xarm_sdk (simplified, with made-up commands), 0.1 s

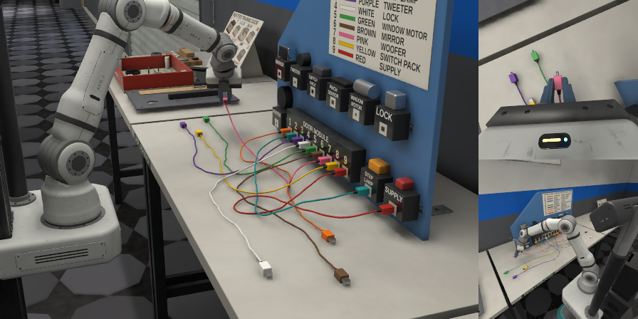R 586 352 105, 17 49 -85, 95 -32 0, 15. Base. Camera 36 -1516 604, 29 90 -34, 95 -31 -1
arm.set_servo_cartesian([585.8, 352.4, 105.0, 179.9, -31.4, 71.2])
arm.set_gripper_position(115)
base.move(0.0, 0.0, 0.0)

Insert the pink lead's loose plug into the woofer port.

arm.set_servo_cartesian([590.9, 333.9, 123.1, 179.9, -31.4, 61.2])
arm.set_gripper_position(0)
